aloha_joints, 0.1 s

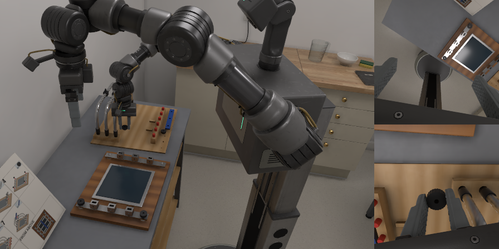R joints 82 59 -112 92 -61 -6 -142, 465 -472 115, 0 0 -100, 100 -9 0, 26. L joints 135 -13 -147 48 -82 75 130, 594 98 594, 0 0 -100, 0 -100 0, 110. Torso joints 923. Base. Camera 502 821 1054, -21 -79 -58, -98 21 7
[2.362, -0.223, -2.569, 0.832, -1.438, 1.316, 2.271, 1.00, 1.427, 1.030, -1.955, 1.609, -1.063, -0.096, -2.477, 0.24, 0.923, 0.000, 0.000, 0.000]

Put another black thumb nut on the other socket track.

[2.368, -0.226, -2.582, 0.837, -1.420, 1.331, 2.282, 1.00, 1.422, 0.873, -1.954, 1.527, -1.067, -0.077, -2.499, 0.00, 0.921, 0.000, 0.000, 0.000]
